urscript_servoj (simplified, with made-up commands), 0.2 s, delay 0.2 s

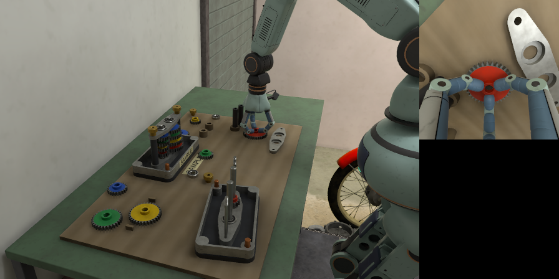R joints 21 48 107 5 20 -142, 428 -177 783, 0 -1 -100, -45 90 0, 19, tips 0 -18 132, 16 8 132, -14 8 132. Torso joints 303. Base. Camera 167 985 1353, 31 -84 -45, -94 -35 -1
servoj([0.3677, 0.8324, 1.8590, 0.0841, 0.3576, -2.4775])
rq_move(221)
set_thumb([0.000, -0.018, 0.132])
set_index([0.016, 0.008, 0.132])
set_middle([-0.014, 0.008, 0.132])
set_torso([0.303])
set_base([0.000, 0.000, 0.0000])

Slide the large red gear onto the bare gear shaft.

servoj([0.3500, 0.7805, 1.8936, 0.0754, 0.3742, -2.4560])
rq_move(248)
set_thumb([0.000, -0.003, 0.122])
set_index([-0.006, -0.003, 0.115])
set_middle([0.005, -0.004, 0.115])
set_base([0.000, 0.000, 0.0002])
